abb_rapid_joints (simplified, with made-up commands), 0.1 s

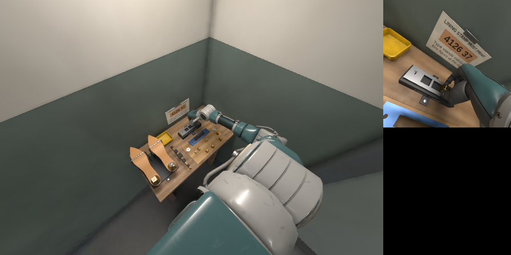R joints 0 49 -11 83 45 -39 6, 497 -414 865, 2 0 -100, 100 -3 2, 4, tips 15 34 124, 16 60 126, 6 45 62, -10 42 56, -22 42 51. Torso joints 871. Base. Head -42 55. Camera 106 -54 1581, 42 -38 -82, -67 -74 0
MoveAbsJ [-0.5,48.6,-10.6,83.4,45.0,-39.2,6.1], v10, fine, tool0;
g_MoveTo 3.6;
Set_thumb [15.3,33.9,124.3];
Set_index [16.0,59.9,125.7];
Set_middle [6.4,45.2,62.4];
Set_ring [-10.0,42.2,56.1];
Set_little [-22.0,41.9,50.7];
Set_torso [870.9];
Set_base [0.0,0.0,0.0];
Set_head [-42.0,55.1];

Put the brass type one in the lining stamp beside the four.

MoveAbsJ [-0.2,48.2,-11.0,82.5,45.1,-38.6,5.6], v40, fine, tool0;
g_MoveTo 0.0;
Set_thumb [16.9,45.5,120.3];
Set_index [17.6,48.8,122.0];
Set_middle [6.4,45.2,62.3];
Set_ring [-10.5,41.7,56.7];
Set_little [-21.6,41.9,50.5];
Set_base [0.0,0.1,0.0];
